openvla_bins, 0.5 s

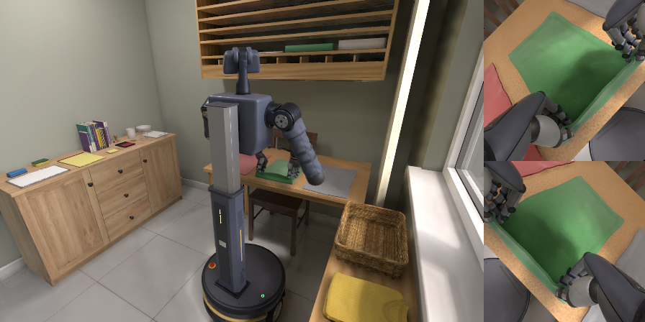R 300 103 1557, -21 98 -2, 25 7 97, 0, tips 15 37 126, 20 51 126, 4 49 126, -13 47 121, -27 49 110. L 130 71 1651, -20 98 -2, -64 -14 -75, 0, tips 15 -35 126, 21 -51 126, 3 -49 127, -12 -47 122, -28 -49 109. Base. Camera 788, -3 -92 -39

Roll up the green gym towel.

129 129 130 125 128 129 0 128 128 128 128 128 128 128 128 128 128 128 128 128 128 128 129 129 130 125 128 129 0 128 128 128 128 128 128 128 128 128 128 128 128 128 128 128 128 128 128
